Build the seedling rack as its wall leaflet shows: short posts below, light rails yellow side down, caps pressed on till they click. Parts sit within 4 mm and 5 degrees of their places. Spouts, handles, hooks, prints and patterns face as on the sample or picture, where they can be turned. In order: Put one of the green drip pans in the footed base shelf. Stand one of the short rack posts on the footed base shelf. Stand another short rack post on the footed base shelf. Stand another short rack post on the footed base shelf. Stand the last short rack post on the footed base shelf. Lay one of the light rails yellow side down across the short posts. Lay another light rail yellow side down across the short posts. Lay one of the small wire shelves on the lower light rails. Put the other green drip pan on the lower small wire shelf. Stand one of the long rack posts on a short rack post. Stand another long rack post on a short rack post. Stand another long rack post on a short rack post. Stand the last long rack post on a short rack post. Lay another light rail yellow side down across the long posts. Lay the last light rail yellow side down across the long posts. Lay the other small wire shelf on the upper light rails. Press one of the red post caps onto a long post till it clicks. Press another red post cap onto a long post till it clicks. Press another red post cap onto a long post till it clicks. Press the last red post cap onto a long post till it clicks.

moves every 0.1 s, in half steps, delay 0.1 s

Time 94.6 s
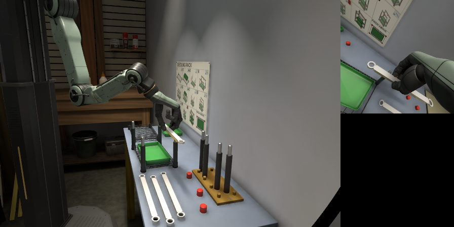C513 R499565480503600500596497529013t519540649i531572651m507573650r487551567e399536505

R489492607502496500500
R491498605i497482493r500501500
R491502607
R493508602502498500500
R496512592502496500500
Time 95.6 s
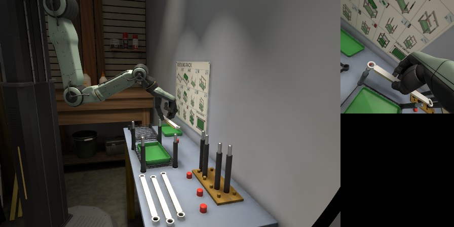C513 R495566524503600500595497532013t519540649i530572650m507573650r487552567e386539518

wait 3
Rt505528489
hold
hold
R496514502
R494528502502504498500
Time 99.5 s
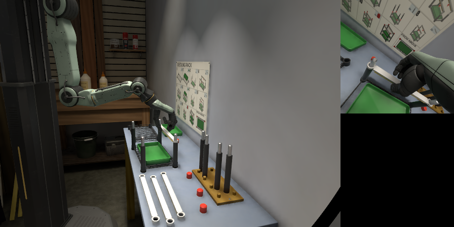C513 R494580525504600502595495530027t519533649i531579650m508579650r487548580e380539518

R499438478
R496442460
R493454442
R492470420500502502500
R492484406
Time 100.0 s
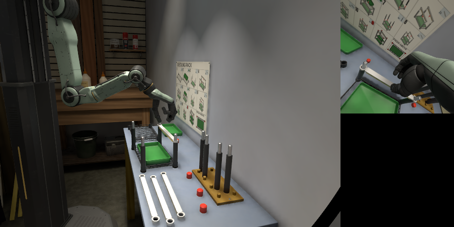C513 R493566516505600502595495530027t519533649i531580650m509579650r487548580e384539517

R493500398498502502500
R497514396498502500500
R501524398500504500500
R503532398
R507540402
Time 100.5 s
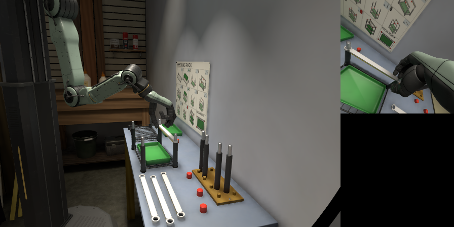C513 R492567489504600502596495528027t519533649i531580650m509579650r487548580e389538512

R510546403498502502500
R514548407
R518550409496502500500
R520554411
R520556413498504500500
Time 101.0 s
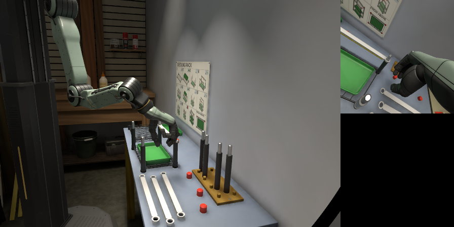C513 R495578465503600502596496527027t519533649i531580650m508579650r487548580e398535501

R520556415
R522554419
R521550427
R519546435
R514536449498502500500
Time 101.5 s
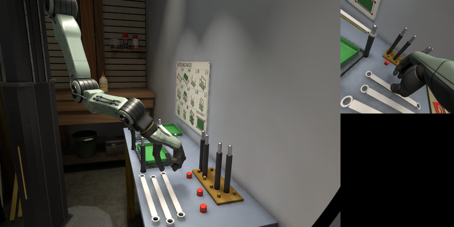C513 R501595440503600502597497526027t519533649i531580650m508579650r487548580e410528485

R510526463
R507514482
hold
R500500500
hold
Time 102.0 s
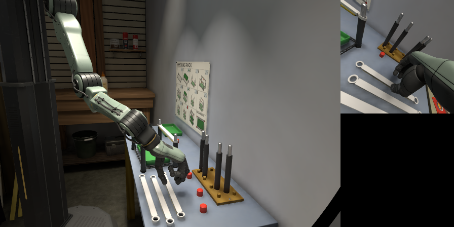C513 R503601431503600502597497525027t519533649i531580650m508579650r487548580e416522477

hold
R502518500
R504534502498500500500
R504536502
R504532500
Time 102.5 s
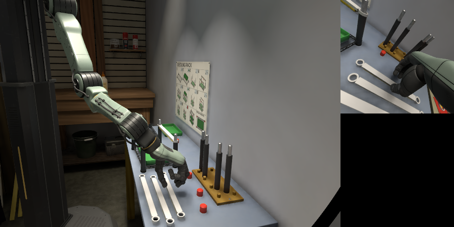C513 R503605431503600501597497525027t519533649i531580650m508579650r487548580e417521477

R506526502500500498500
R506520504
R506508502
hold
hold
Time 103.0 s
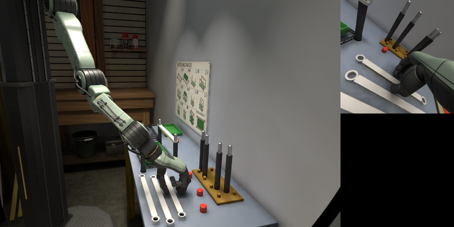C513 R505611431503600501597496525027t519533649i531580650m508579650r487548580e420518474

hold
Rt500502500i500499500m500498500
Rt500505500i500496500m500495500
Rt500505500
Rt500505500i500496500m500495500
Rt500504500i500496500m500495500
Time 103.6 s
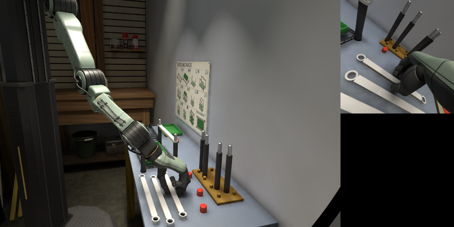C513 R505611431504600501597496525020t519537649i531577650m508575650r487548580e420518474

Rt500504500i500496500m500495500
Rt500499500i500496500m499500500
Rt501506498i500499499m499497498
Rt502518495i499494498m499492497r500500497
Rt503528490i498490496m499487494r500500496
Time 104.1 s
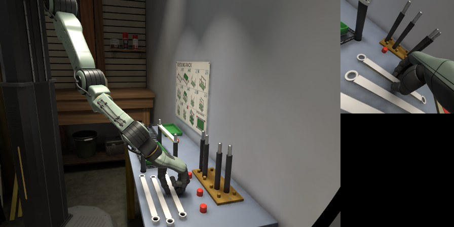C513 R505611432504600501597496525016t519538649i531573650m508573650r487548580e420518474

Rt503529489i498487496m499486494
Ri498486495m499485493r500500496
hold
Rr500500497
Rr500501497
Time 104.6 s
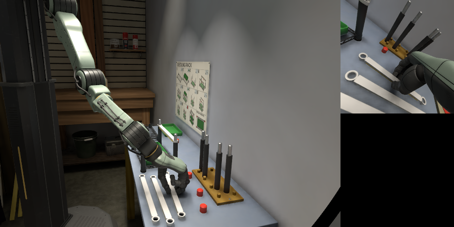C513 R505611432504600501597496525013t520541648i531573650m507572650r487548574e420518474

R500498500
R500488500t502528489r500501497
R500476500
R498458504r500501497
R496444508
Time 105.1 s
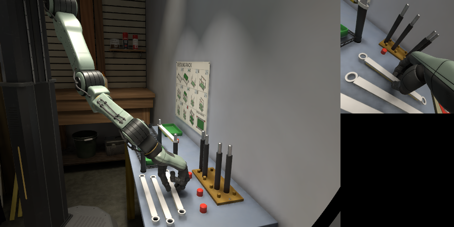C513 R505607431504600500597496525013t520541648i531573650m507572650r487550570e419519475

R493438518500498500500
R491434528r500502499
R490432539
R486432551502498502500
R485432563502496502500
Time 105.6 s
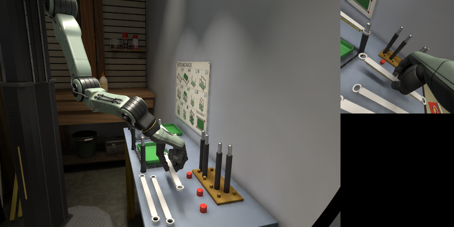C513 R503590439504600500597496526013t520541648i531573650m507572650r487552567e411527484

R485436573500496500500
R486442579
R486448583502496500500
R488452587t501527489
R490460591502496502500
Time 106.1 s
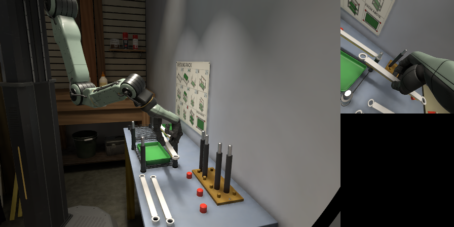C513 R498573459504600500596496529013t520541648i531573650m507572650r487552567e403534497

R492466594
R494472594
R496478592502496500500
R498486584
R501490568
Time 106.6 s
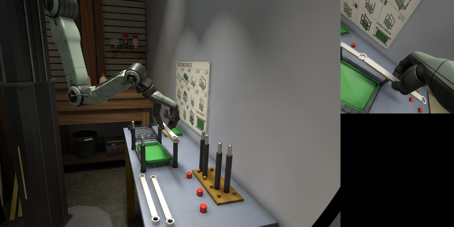C513 R497565485504600500595497531013t519541648i531573649m507572650r487552567e396537507

R500496548
R501498530502498500500
R501500512
hold
hold
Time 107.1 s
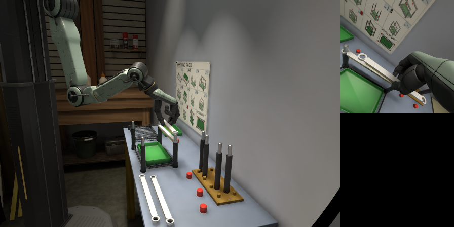C513 R497564494504600501595496532013t519541648i531573649m507572650r487552567e393538511

hold
B497500500
B487500500
B473500500
B461500500
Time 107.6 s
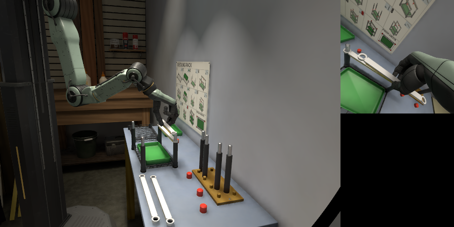C513 R494565494503600501595497532013t519541648i531573649m507572650r487552567e391538511

B455500500
B453500500
B458500500
B468500500
B481500500
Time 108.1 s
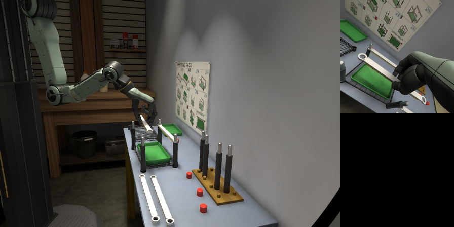C513 R469564497504600501595496532013t519541648i531573649m507572650r487552567e368538513

hold
hold
hold
hold
hold
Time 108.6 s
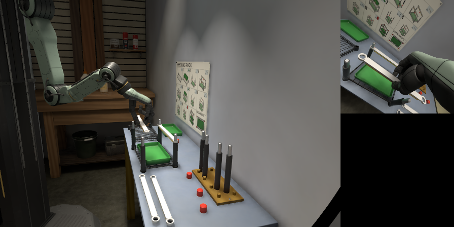C513 R468565497503600501595497532013t519541648i531573649m507572650r487552567e364538514

R487500515
R481506527
R479508531
R479504527500498500500
R485502517
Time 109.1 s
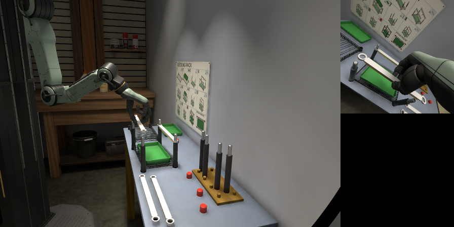C513 R463566502503600501595497532013t519541648i531573649m507572650r487552567e359539516

hold
hold
Rt501527490i498485495m500485493
hold
hold
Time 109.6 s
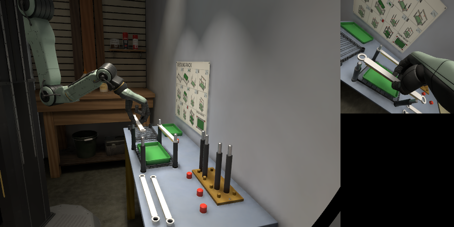C513 R462566504503600501594496533013t519540648i531572649m508572650r487552567e357539517

hold
hold
hold
R500514500500504500500
R498530500500506500500
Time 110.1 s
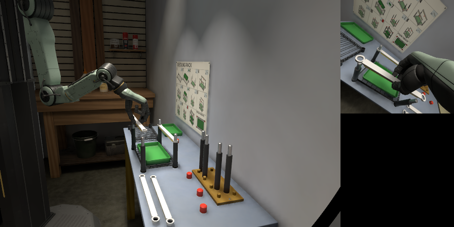C513 R462566504504600501595496532013t518540649i531571649m508572650r487552567e357539517

R498534500
R500530500
R500528500
R498528500
R498528500
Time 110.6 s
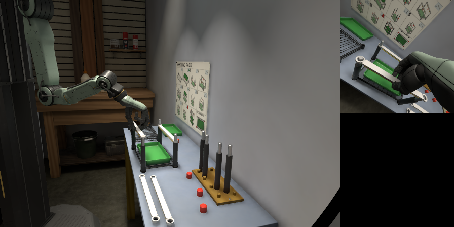C513 R462575504503600501595497530013t518540649i531571649m508572650r487552567e355539518

R498528502t503528490i497487495m499486494
R500526500
R500524500
R500514500
hold
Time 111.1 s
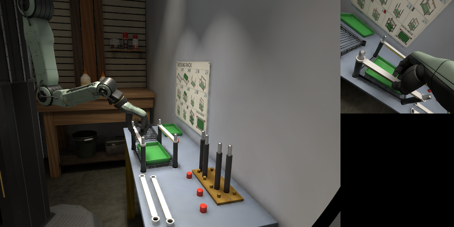C513 R462582504503600501595496530013t518540649i530571649m508572650r487552567e353539519

hold
Rt502515496i499493498m500493497
Rt500499500i500499500m500499500
Ri500501500m500501500
hold
Rt500500499i500501500m500501500
Ri500501500m500501500
